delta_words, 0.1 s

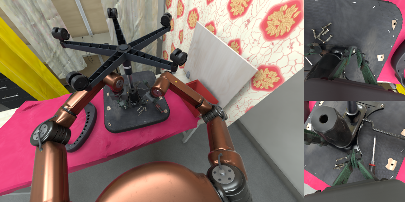R -58 706 488, -38 88 28, 59 0 81, 0. L -188 701 449, 0 100 8, -100 0 -8, 21. Camera 797, 0 82 57, 100 0 0

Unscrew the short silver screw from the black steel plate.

R down 6 tipaway 0 open 1 L right 0 cw 37 tipleft 3
